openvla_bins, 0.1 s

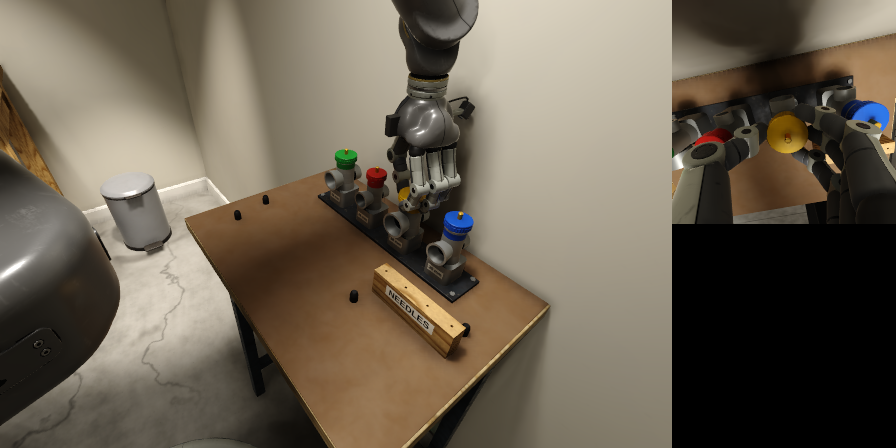R 142 -59 618, 2 79 61, 39 55 -74, 46, tips 0 -31 175, 30 21 176, 0 38 178, -30 22 176. Camera 458, 3 -79 -61

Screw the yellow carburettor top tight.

128 128 128 126 164 156 52 128 128 128 128 128 128 128 128 128 128 128 128
